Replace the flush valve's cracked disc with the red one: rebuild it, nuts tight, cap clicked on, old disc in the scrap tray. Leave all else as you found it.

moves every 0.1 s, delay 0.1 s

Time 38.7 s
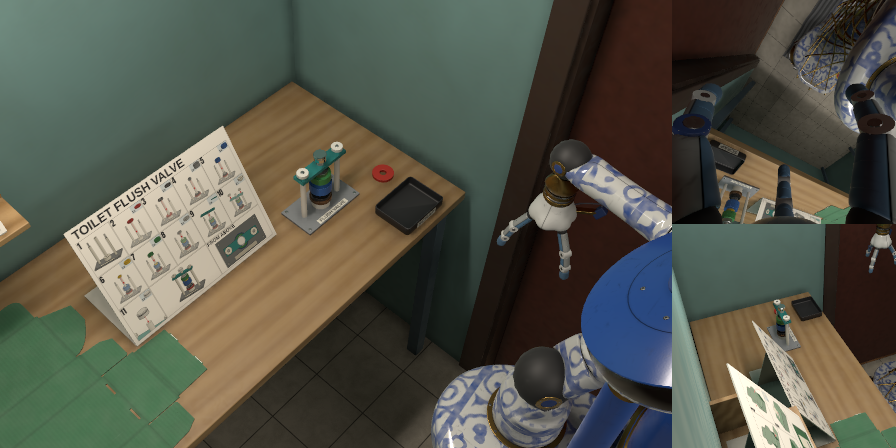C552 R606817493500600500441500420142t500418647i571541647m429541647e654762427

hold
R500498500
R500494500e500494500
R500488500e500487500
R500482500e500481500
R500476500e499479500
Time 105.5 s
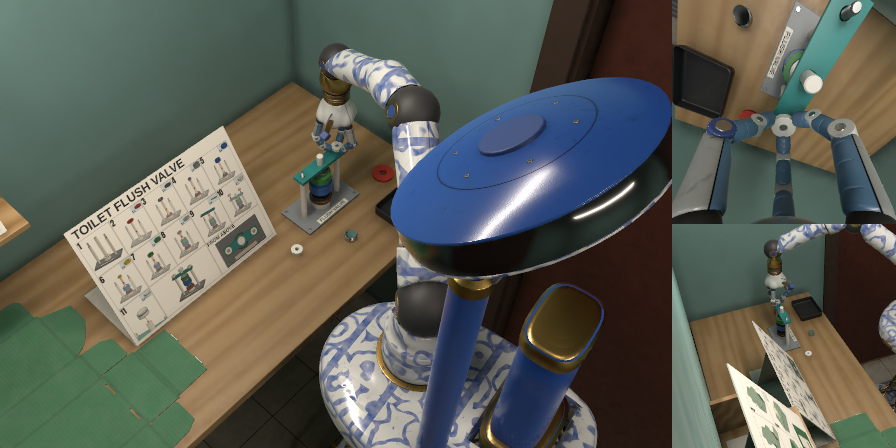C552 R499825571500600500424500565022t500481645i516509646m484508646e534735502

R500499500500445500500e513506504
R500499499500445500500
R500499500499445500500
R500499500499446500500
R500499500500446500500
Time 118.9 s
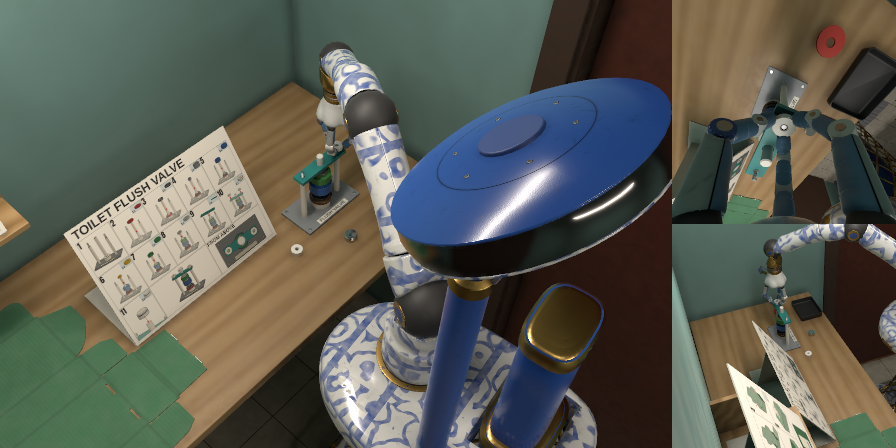C552 R499824571500600500567500426022t500481646i516510646m483509646e515733496

R500500500500445500500t500513494i483489490m518491490
R500499500499445500500e515499504
R500500500499446500500
R500500500499446501500m518490490
R500500500500445501500
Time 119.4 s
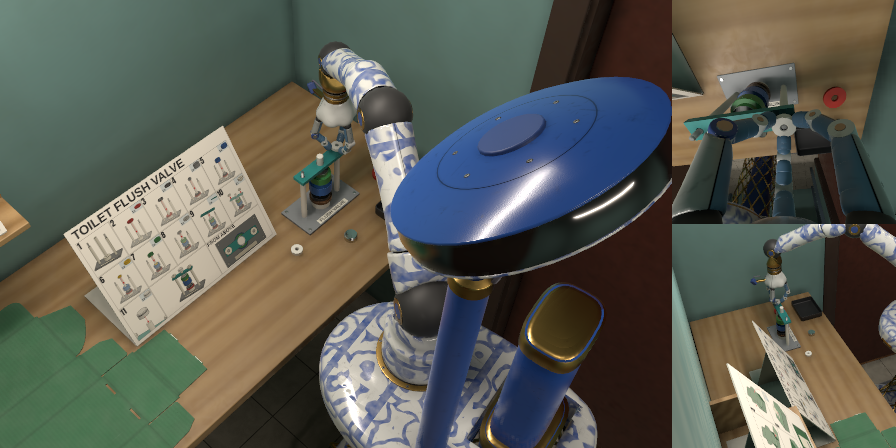C552 R499824571501600500597499525022t500481646i516510646m484509646e521733498

R500500500500446501500
R500500500500446500500
R500500500499445500500
R500500500499445500500
R500500500500445500500e514504504
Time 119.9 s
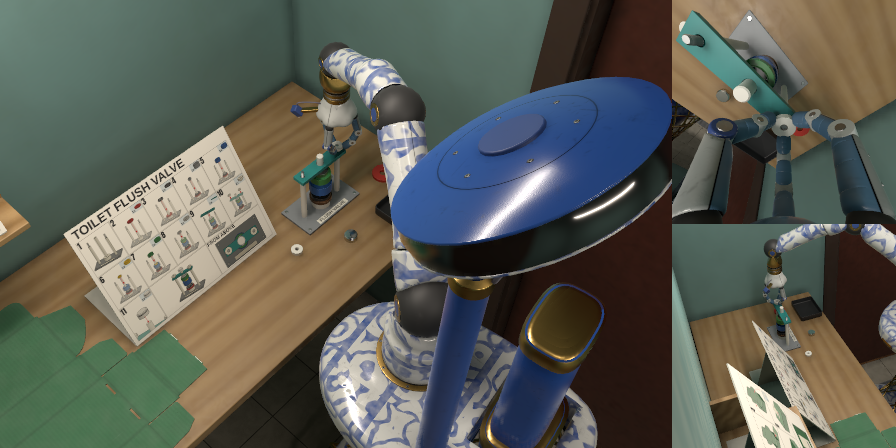C552 R499824571500600500532500595022t500481646i516510646m484509646e527733500

R500500500500446500500
R500500500499446500500
R500500500499446500500
R500500500500446500500
R500500500500445500500
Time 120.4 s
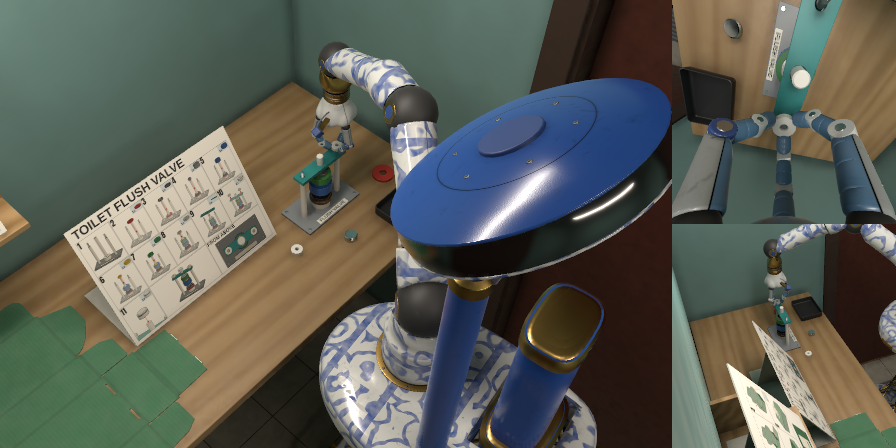C552 R499824571500600500439500579022t500481646i516510646m484509646e533735501

R500500500499445500500
R500500500499445500500e513507505
R500500500500446500500
R500500500500446500500
R500500500499446500500
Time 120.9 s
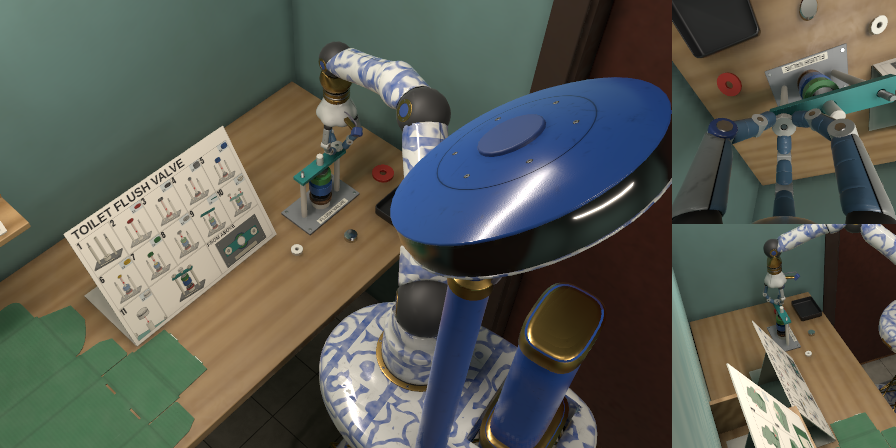C552 R499824571500600500400500491022t500481646i517509646m484509646e539738504

R500500500499446500500
R500500500500449500500
R500500500500467500500
hold
hold
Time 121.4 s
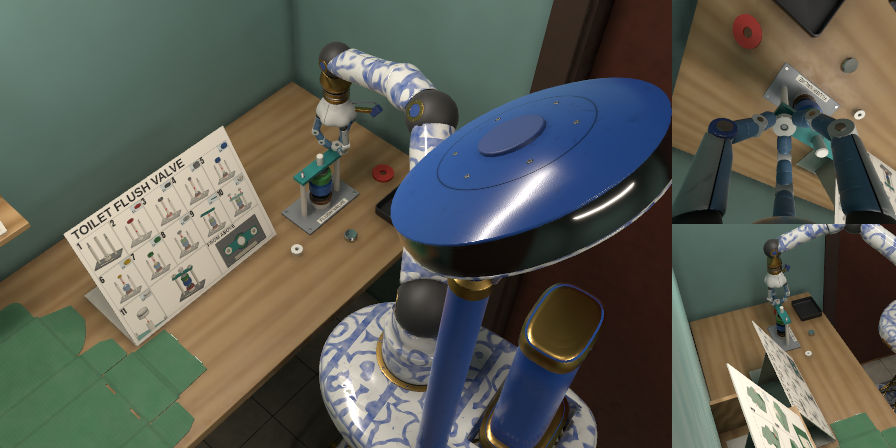C552 R499824571501600500442500418022t500481646i517509646m484509646e542741505

hold
Rt500514493i482491490
hold
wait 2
R500498500
R500496500
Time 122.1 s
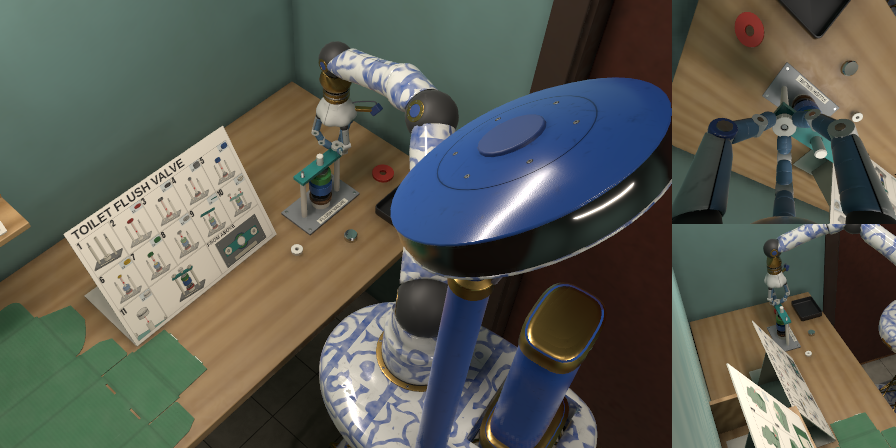C552 R499824571500600500443500418022t500481646i516510646m484510646e542741505

hold
hold
hold
R500496500
R500492500
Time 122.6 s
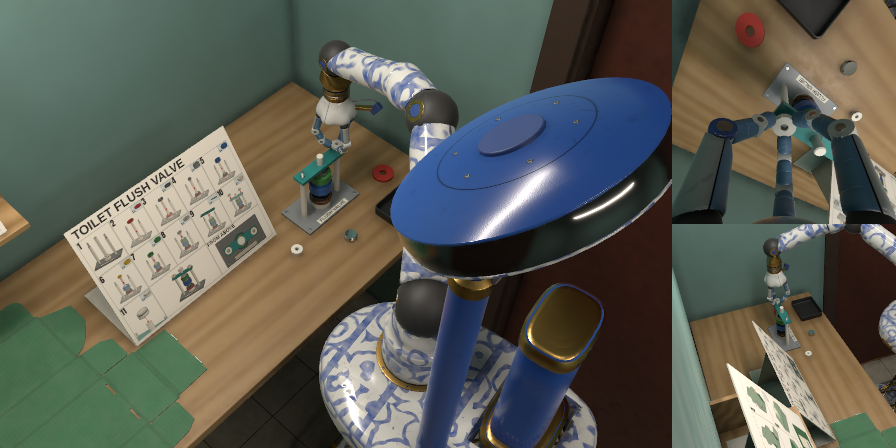C552 R499823571501600500443500418022t500481646i516510646m484510646e542740505

R500490500
R500489498
R500489488500502500500e507488492
R501491475500506500500e512480487
R501500463500510500500
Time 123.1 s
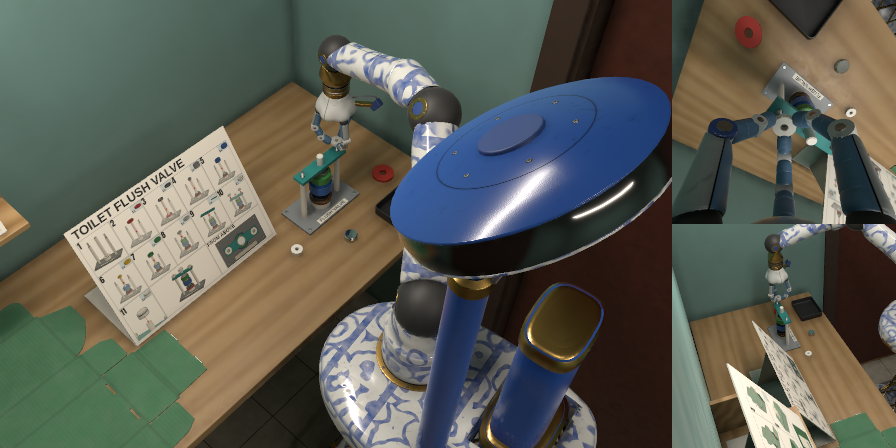C552 R499818568500600500441500419022t500481646i516510646m484509646e543737503

R501510455500513500500
R501517453499515500500
R501521454499517501500
R501524455499518501500
R501525455499519500500
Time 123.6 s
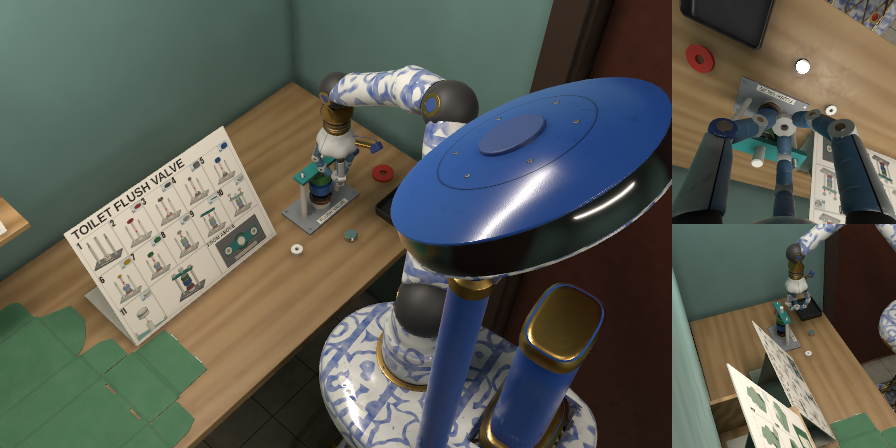C552 R500825545500600501422500437022t500481646i516510646m484509646e548724493

R501526457499519500500
R500528459499519500500
R500530460499519500500
R501531462500518500500
R501535465500516500500
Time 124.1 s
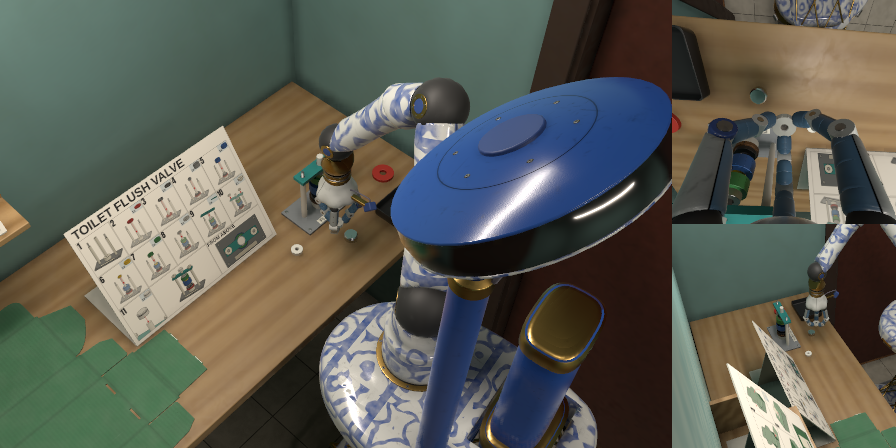C552 R500841523500600500406500467022t500481646i516510646m484509646e542718487

R500537469499514500500
R500537477499512500500e478513512
R500534485500509500500e478516513
R501524493500505500500i482491490m516490491
R500514498
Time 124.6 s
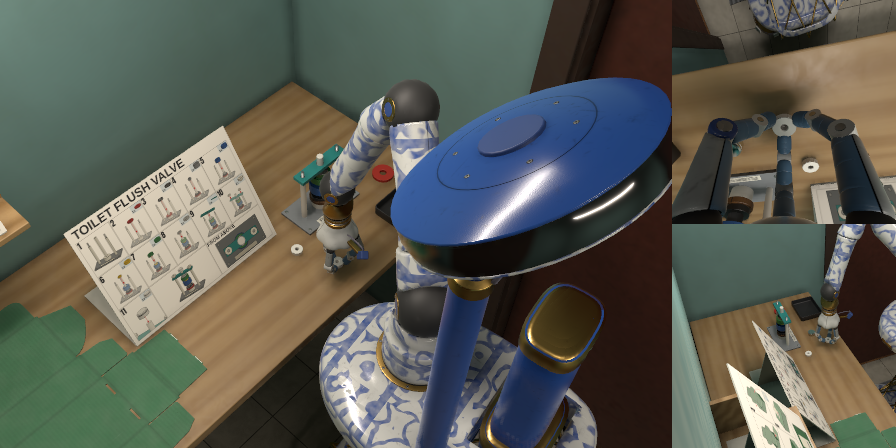C552 R500860511500600500401500488022t500481646i516510646m484509646e531723491

R500510500
R500508500
R500505500
hold
hold
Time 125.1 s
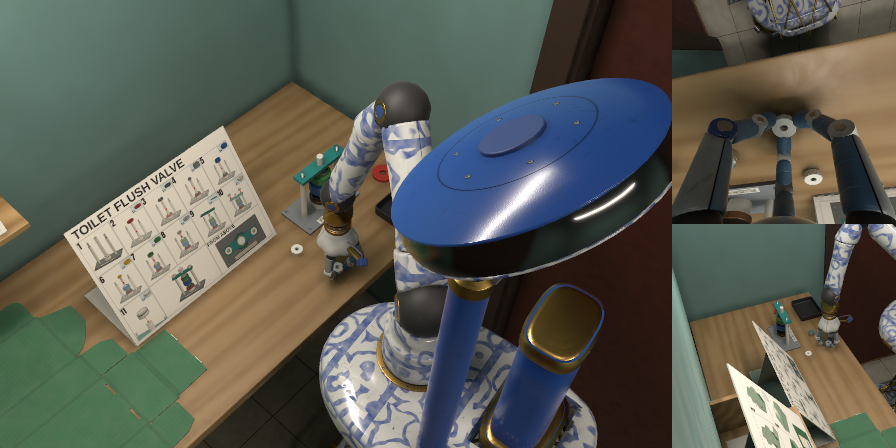C552 R500863511500600500401500489022t500482645i516510646m484509646e527726494

R500501500t500507497i491495496m509495496
R500500500t500500501i499500500m501500500
Rt500499500i501500500m499500500
R500500500t500499500i501501500m499500500
Rt500498499i501501499m499501499
R500497501t500498500i502501500m498501500
R500489501t500491500i508504500m491505500
R500480501t500485501i513507501m487508501
R499472503500503500500t500485501i514507501m486508501
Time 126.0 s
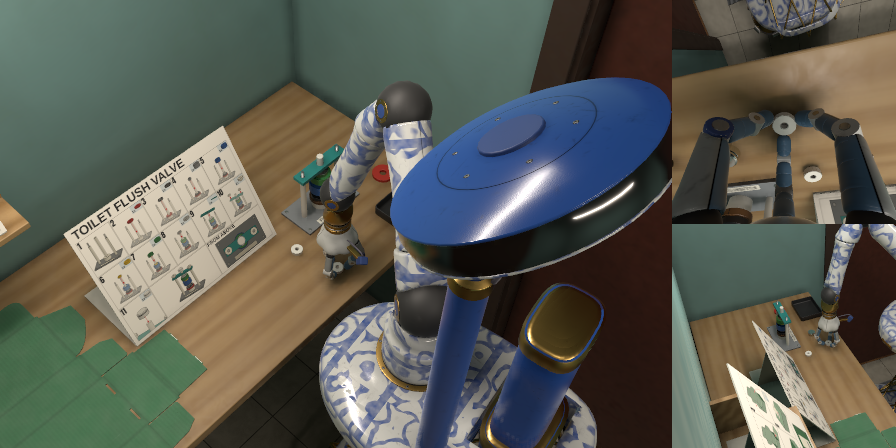C552 R500861511500600500401500489032t500476646i520513646m479512646e529724493

R498467507500506500500t500490500
R496463516500510500500
R494459524500514500500t500498500
R493460529500516500500
R492461532500518500500
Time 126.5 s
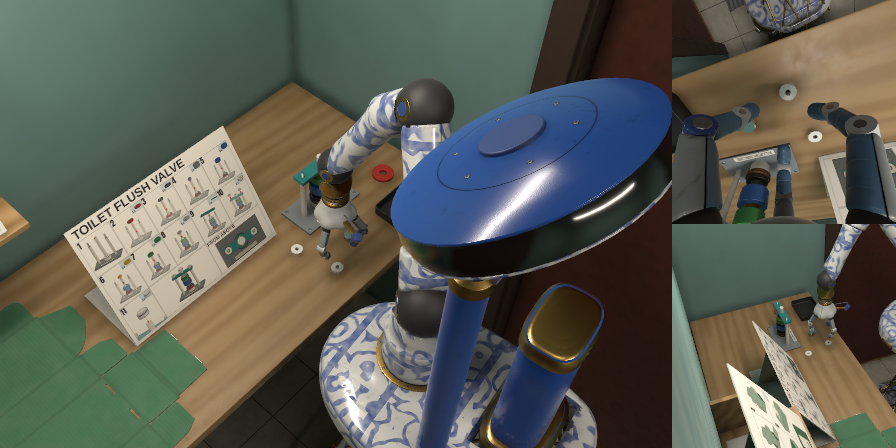C552 R498843517500600501400500503063t500460646i534519647m466520647e536716484

R491463536499520500500
R491465538499520500500
R490467539500520500500
R490469541501520500500
R490472543501520500500
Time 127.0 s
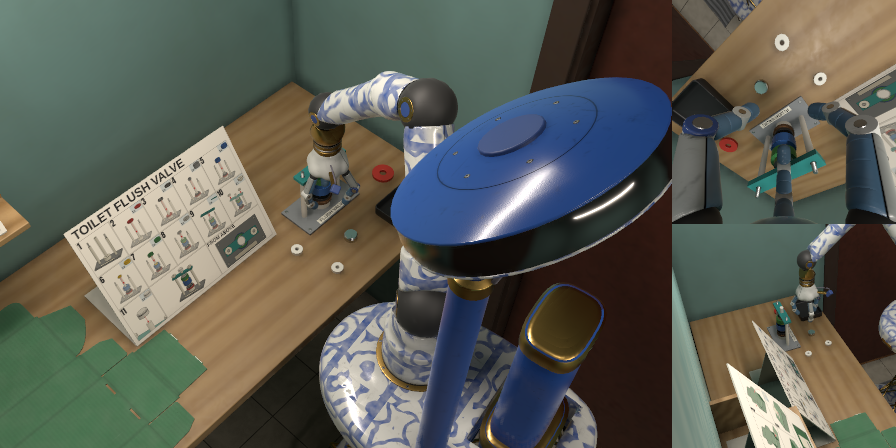C552 R494824535500600500407500536064t500460647i534519647m465520647e536715483

R490476545500519500500
R489485546500516500500e489524525
R489496544501514499500e488528527
R493510531501510499500e489524521
R496518515501506500500
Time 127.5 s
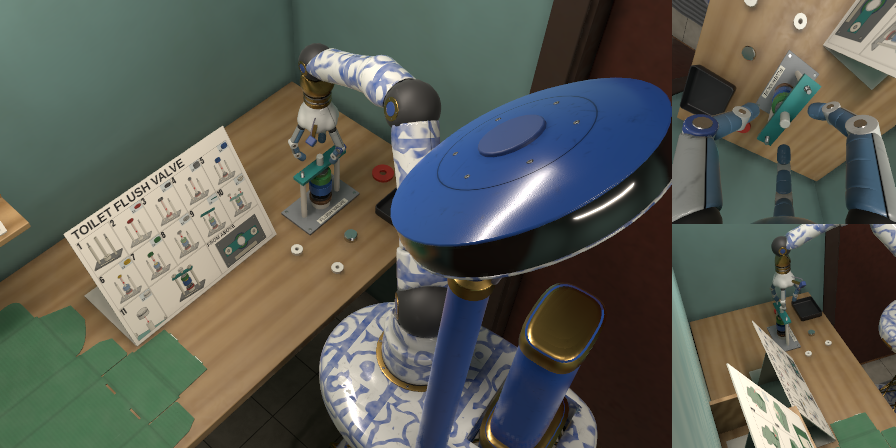C552 R489814558500600499423501563064t500460647i534519647m465520647e531725493

R499514505
hold
hold
hold
R500508500
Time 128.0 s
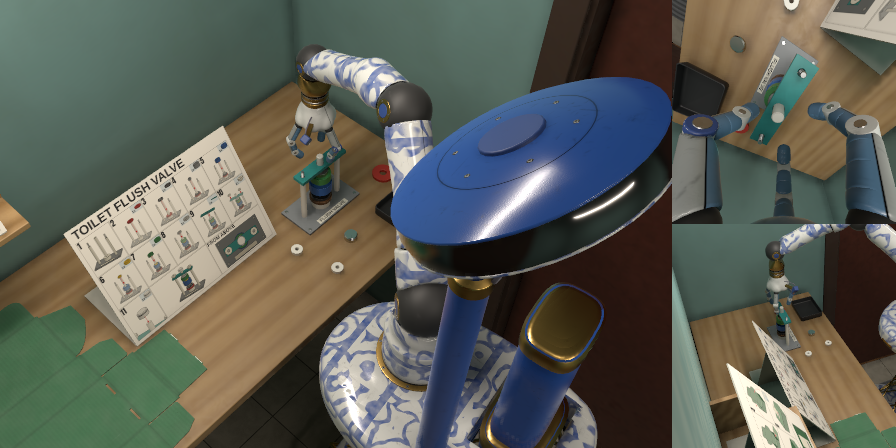C552 R488819562500600500426500568064t500460647i534519647m465520647e529729497

R500517500
R500519500
R501516500
R501514499
R500512499
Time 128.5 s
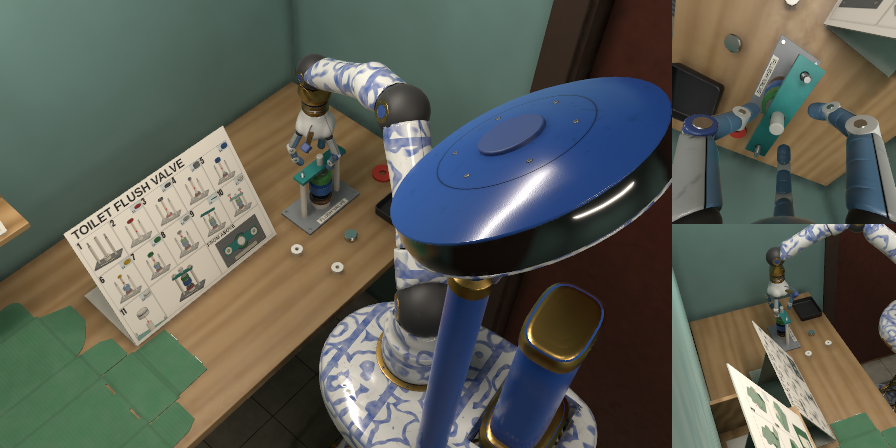C552 R488826562500600500426500567064t500460647i534519647m465520647e528731499

R500507500
hold
hold
hold
Rt500510500i493496500m507496500
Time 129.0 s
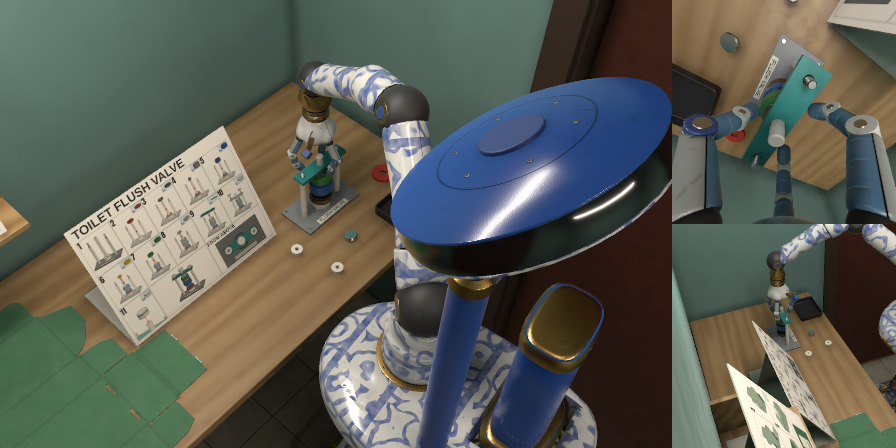C552 R488829562500600500426500567064t500460647i534519647m465520647e528733499

hold
Rt500509500i493496500m507496500
Ri495497500m505497500
Rt500503500
Rt500504499i495497499m505497499
Rt500506499i493496498m506496498
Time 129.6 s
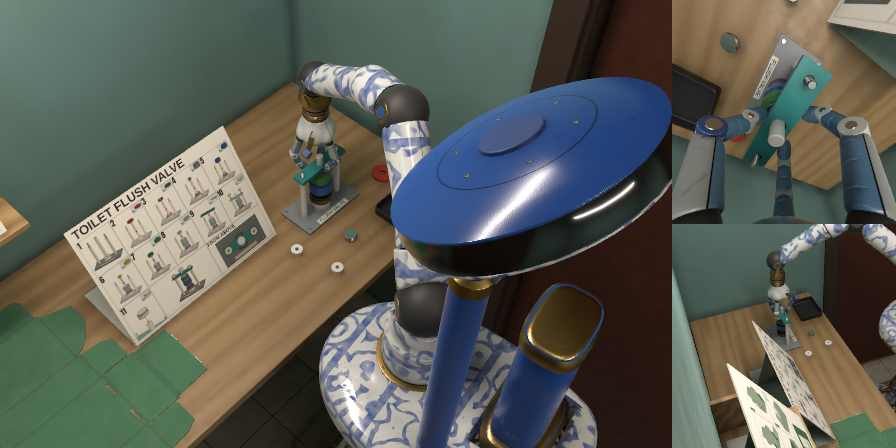C552 R488829562500600500426500567045t500470647i526515647m473516647e528733499

Rt500507499i493495498m507495498
Rt500508498i494494498m507494498
Rt500509497i498494498m504494498
Rt500509496i501493498m501494498
hold
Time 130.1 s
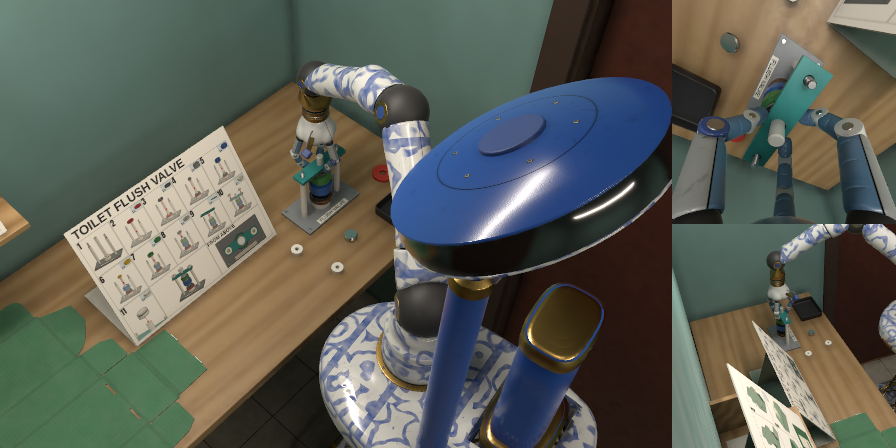C552 R488829562500600500426500567039t500471647i522514646m478514646e528733499

R500499500
R500493500
R500486500
R500479500
R500476500
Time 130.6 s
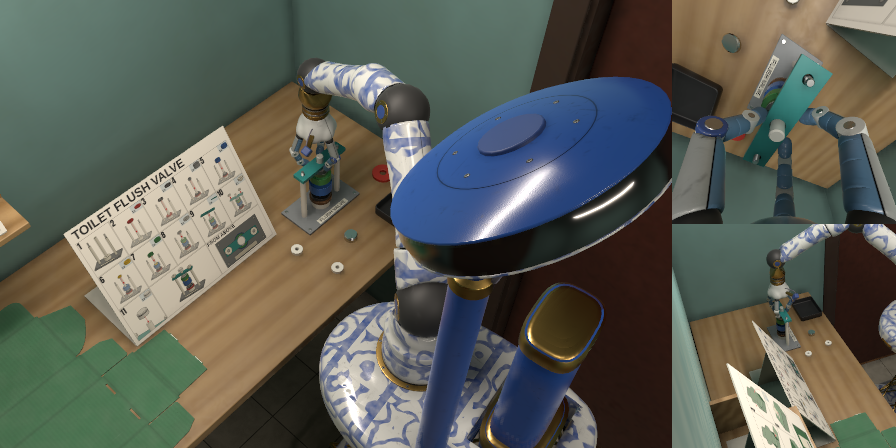C552 R488826562500600500426500568039t500470647i523513646m478514646e528731499

R500480500
R500484498500501500500
R500484491500505500500
R501484482500511500500
R501497470500518500500
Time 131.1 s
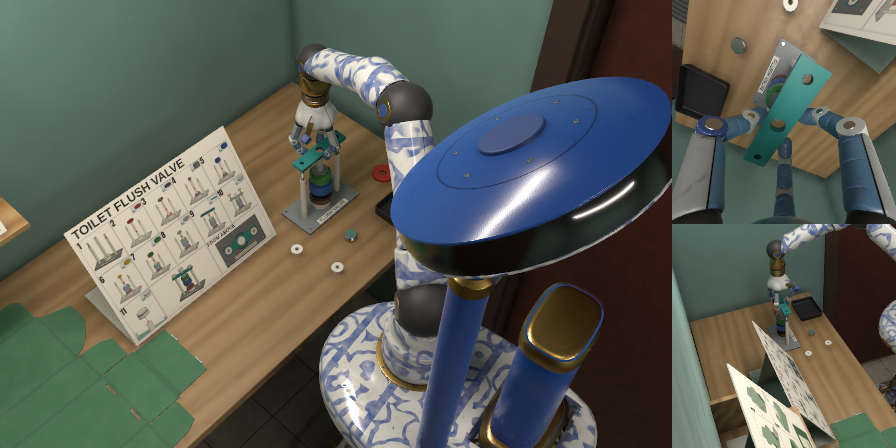C552 R488816560500600500428500570039t500470647i523513646m478514646e529727495

R501513461500523500500
R501524458499528500500
R502529459499531500500e496489486
R502533462499533500500
R502535464500534500500
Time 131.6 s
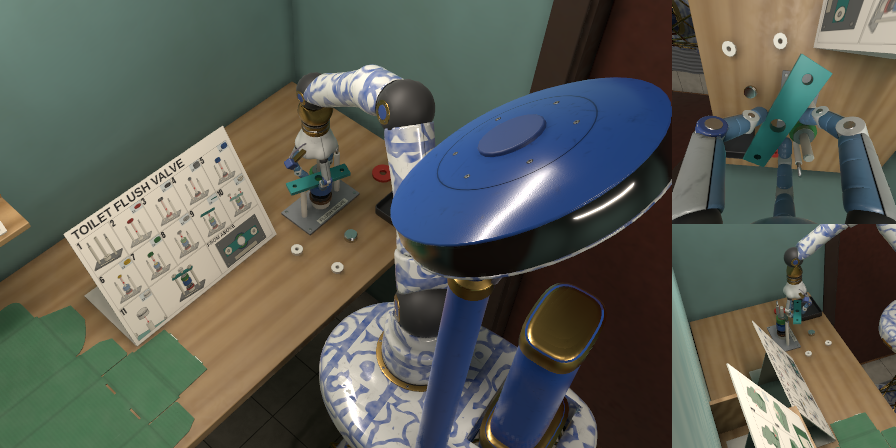C552 R488823541500600500464500593039t500470647i523513646m478514646e528717485

R501536466500533500500
R501537469500532500500
R501540472500530500500
R500541475500527500500
R500539482500521500500
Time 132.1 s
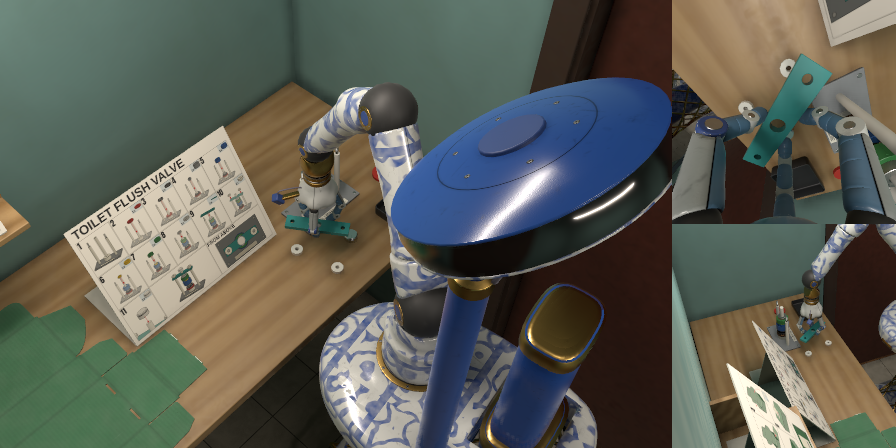C552 R489844524500600500523500597039t500470647i523513646m478514646e520718483

R501535488500515500500
R501525494500508500500
R501515498
R500509500
R500508500
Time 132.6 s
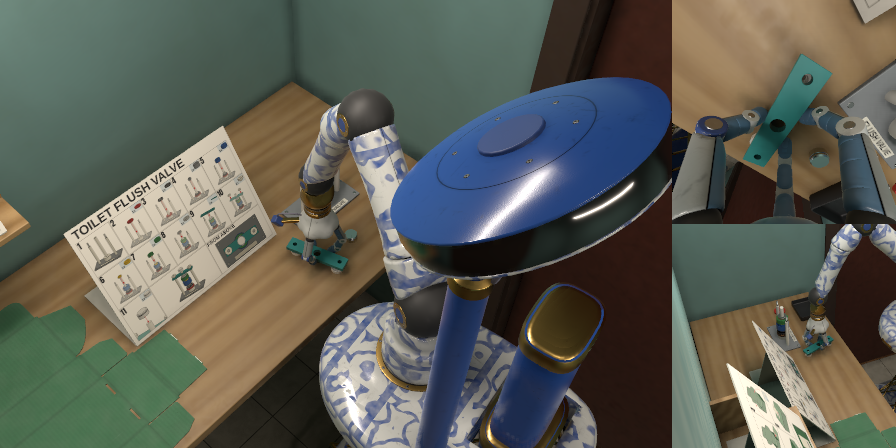C552 R489859519500600500545500589039t500470647i523513646m478514646e512725487

R500505500
hold
hold
Rt500501500i501501501m498500501
R500500500i501500500m499500500
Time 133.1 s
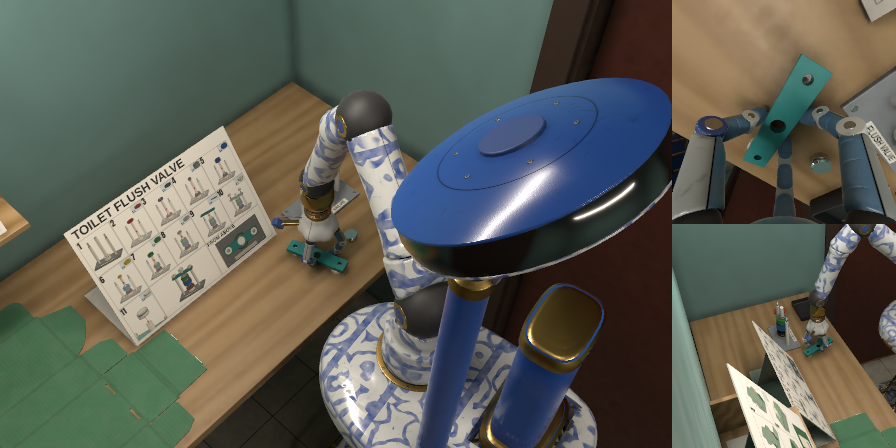C552 R489861519500600500545500589039t500471646i523513646m478514645e511726488

R500499500t500499500
Ri501500500m499500500
R500499500t500499500i502500500m498500500
R500497500t500498500i503501500m497501500
R500488500t500494500i506503500m493503500
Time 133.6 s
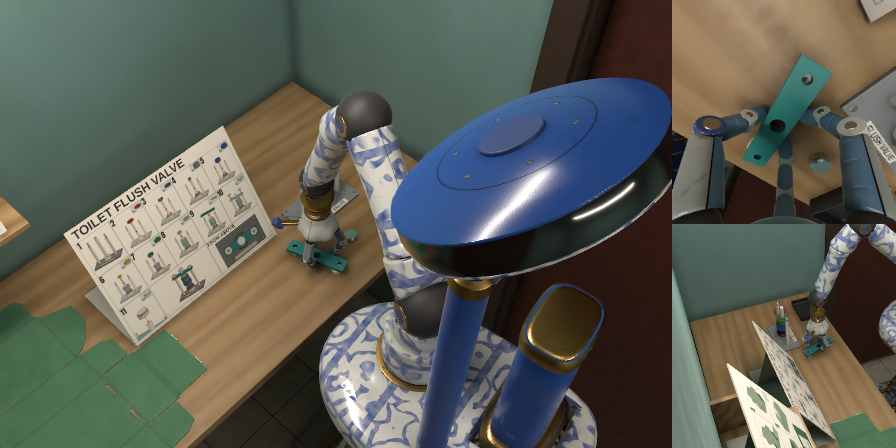C552 R489861519500600500545500589042t500468647i524515646m477515646e511726488

R500478500t500489500i511506501m488505501
R500470501i510505501m489505501
R500465503500498500500e517480485
R500458508500496500500i504502500m496502500
R501453514500495500500i502501500
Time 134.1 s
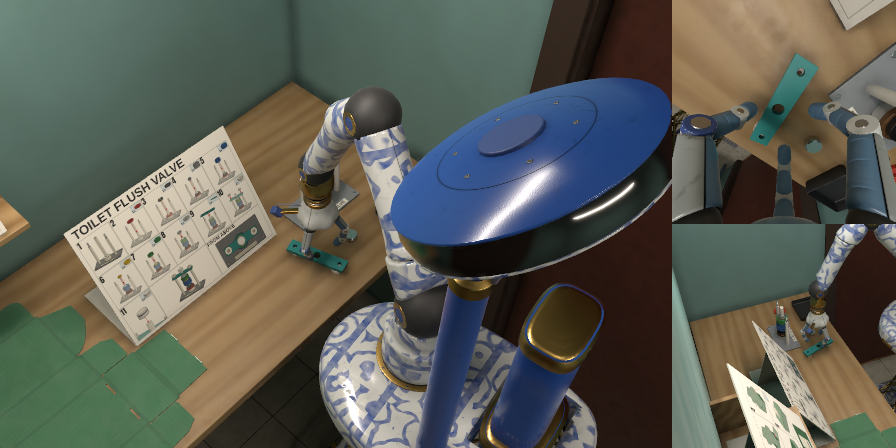C552 R489849519500600500544500590067t500457647i535520647m465521647e516718482

R500453520499494500500
R500455526499494500500
R500459533499493500500
R500464538500493500500
R500470543500494500500
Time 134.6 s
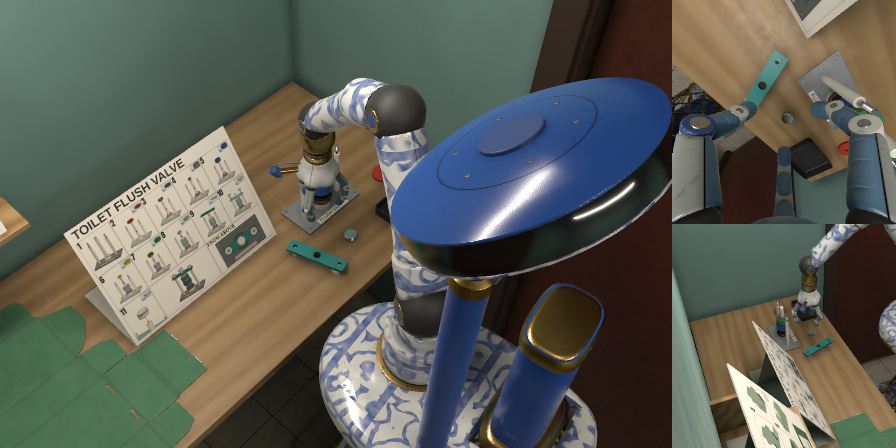C552 R489825531500600500534500594070t500457647i537521647m463522647e524712476

R500475546500494500500
R500484549500494499500
R500492549500495499500
R500504538500496500500
R500513523
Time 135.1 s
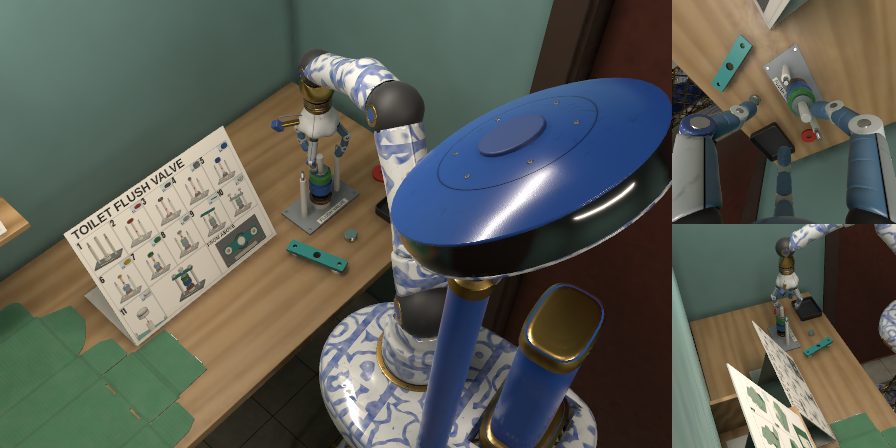C552 R489814554500600499524500597070t500457647i537521647m463522647e523720487

R500511510
hold
hold
hold
R500512500501500500500t500501500i499500500
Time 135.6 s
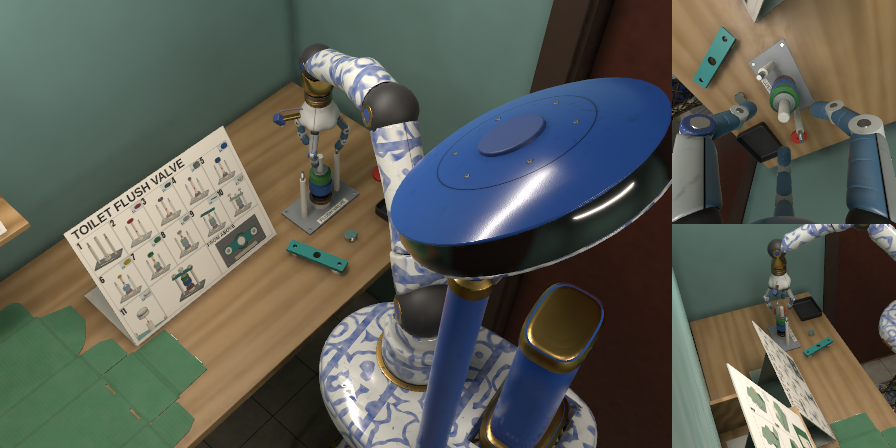C552 R489817560500600500522500598070t500457647i537521647m463522647e523725492

R500525500t500505499i494496499m506496499
R500537500t500501500i499500500m501499500
R500542500
R500539499e499516513
R500532499
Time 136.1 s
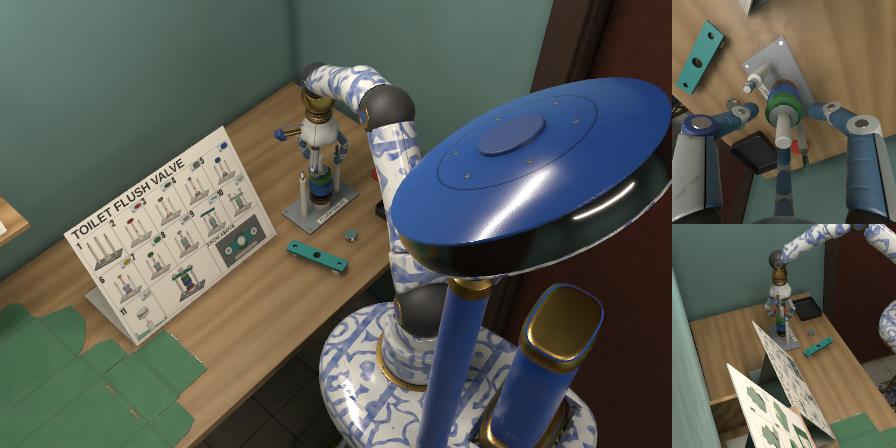C552 R489831560500600500522500598065t500459647i535520646m465520646e521730496

R500524500
R500519500
R500511500
hold
hold
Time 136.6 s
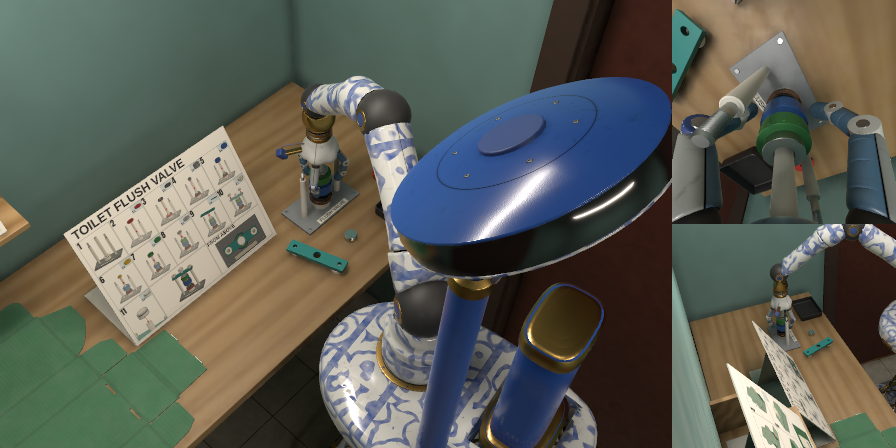C552 R489843560500600500522500598067t500458647i536521647m464521647e520736500

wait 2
Rt500503500i498498500m502499500
Rt500505500i496497500m504498500
Rt500505500i496497500
Rt500505500i496498500m504498500
Rt500501500i498499500m501499500
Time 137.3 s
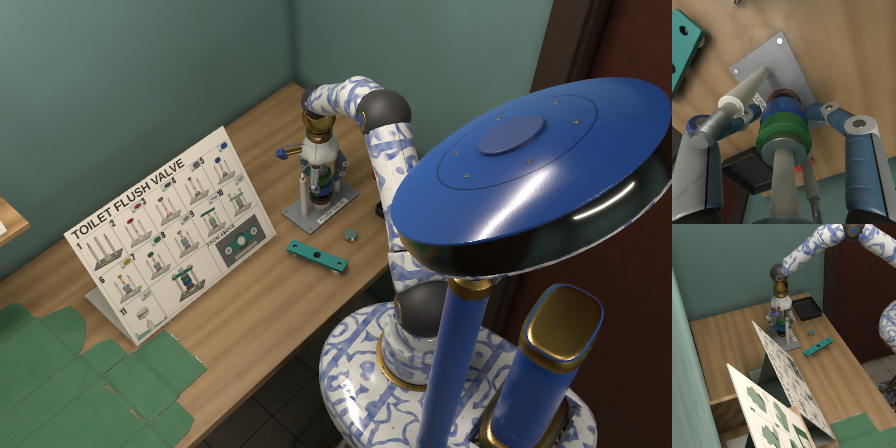C552 R489844560500600500522499598058t500463647i532518647m468519647e520735500

Rt500511497i486492496m514492496
Rt500523492i473484488m527484488
Rt500529487i465480480m534480481
Rt500524490i471483485m528484486
Rt500518494i478486490m522487491
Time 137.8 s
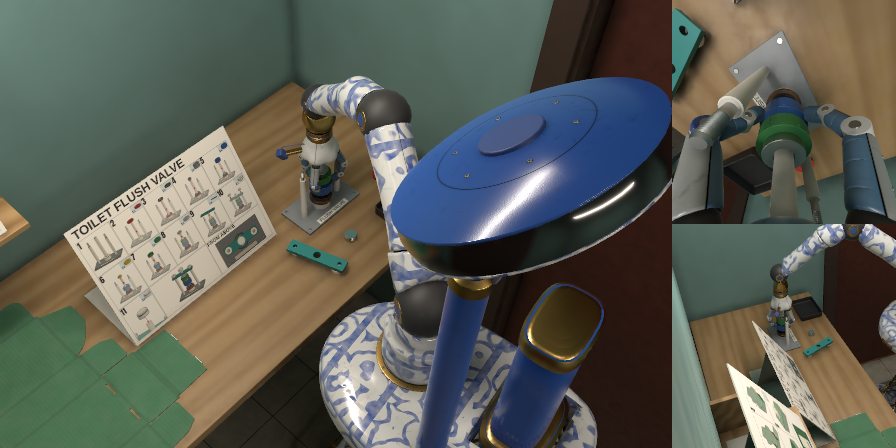C552 R489844560500600500522500598050t500467646i528517646m472516646e520735500

Rt500514495i482488492m518489493
Rt500512496i485490494m515491494
Rt500511497i486491495m513492495
Rt500511497i487492495
R500496500t500512497i486491495m514492495
R500484500
R500471500
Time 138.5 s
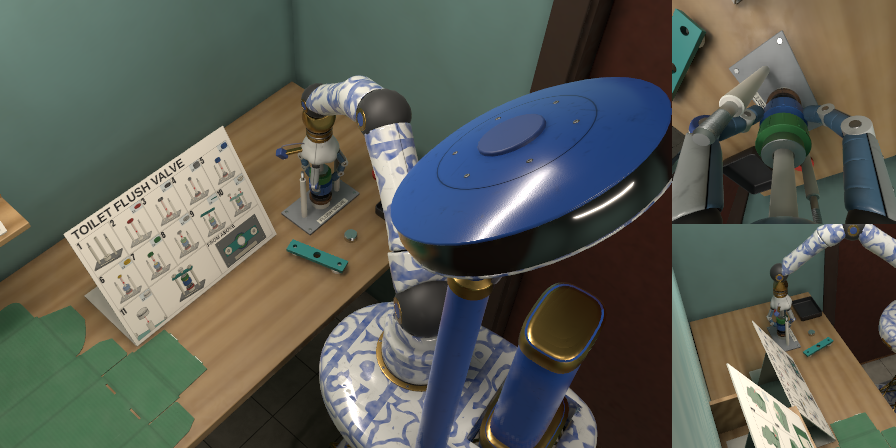C552 R489843560500600500522500598051t500466646i529516646m471516646e520735499

R500459499
R500452500t500511497i488492496m512493496
R500451500t500510497i488493496m511493496
R500454500t500509497i489493496m510494496
R500464500m510494497
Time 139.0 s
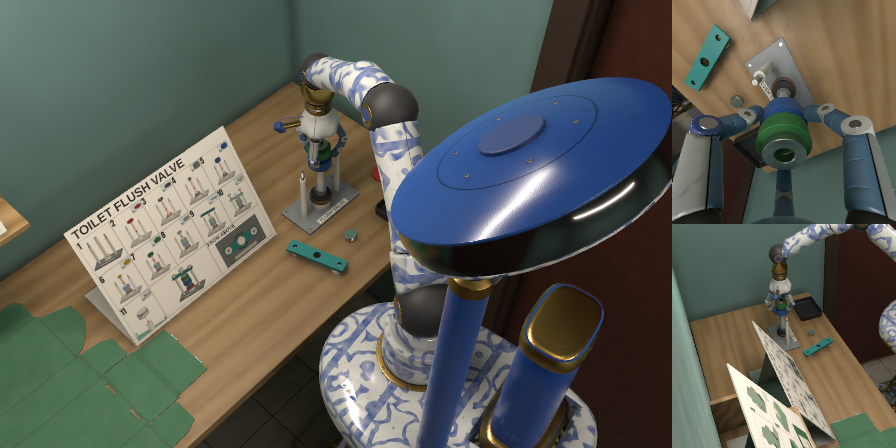C552 R489820560500600501522499598051t500466646i529516646m471517646e522726493

R498474500499501500500
R488486503499506500500t500512497i486492495m513492496
R476497506500512500500t500513496i485491494m515491495
R466515509500519500500
R462529509500526500500m514492495
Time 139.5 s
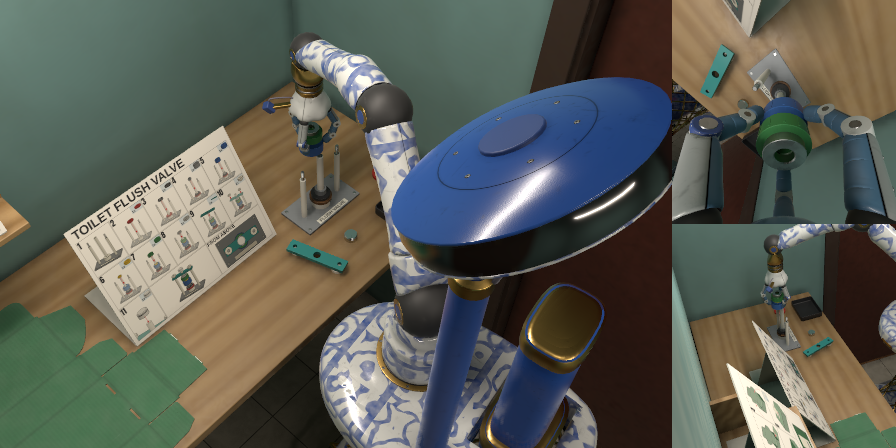C552 R482811562500600500533500594051t500466646i529517646m471516646e520725491

R462538510501531500500t500511497i487491495
R463541509501534500500m513492495e472537514
R466544508501535500500e474541513
R469546508501534500500m512493496
R471548507501533501500i488492496
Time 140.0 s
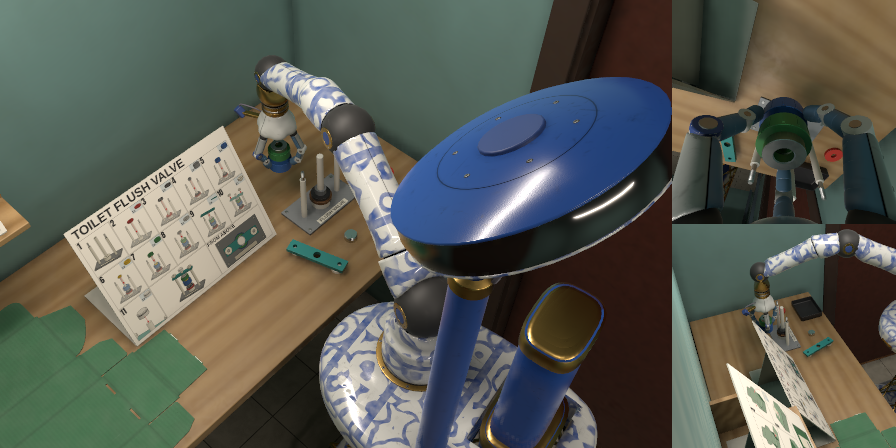C552 R464832566501600499580500560051t500466646i529516646m471516646e505744499

R475549506501530501500
R482547505501525500500
R489543503502518500500
R495530502502510501500
R499517501
